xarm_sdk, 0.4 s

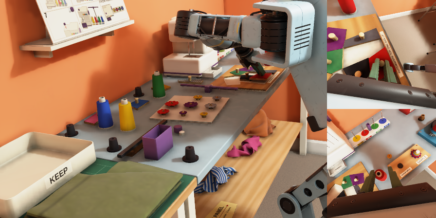R 559 -327 178, 65 0 -76, 0 -100 0, 36. L 435 -91 43, -8 -59 -80, -99 13 0, 14. Base. Camera -744 1214 551, 78 -52 -35, -58 -81 -10
right.set_servo_cartesian([559.1, -326.7, 177.9, -179.7, -40.2, -0.4])
right.set_gripper_position(281)
left.set_servo_cartesian([435.4, -90.9, 43.3, -180.0, -36.9, -97.7])
left.set_gripper_position(109)
base.move(0.0, 0.0, 0.0)

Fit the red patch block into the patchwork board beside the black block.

right.set_servo_cartesian([559.1, -326.8, 177.9, -179.7, -40.2, -0.4])
left.set_servo_cartesian([434.9, -93.0, 37.6, -180.0, -36.8, -97.9])
left.set_gripper_position(3)
base.move(0.0, -0.2, 0.0)
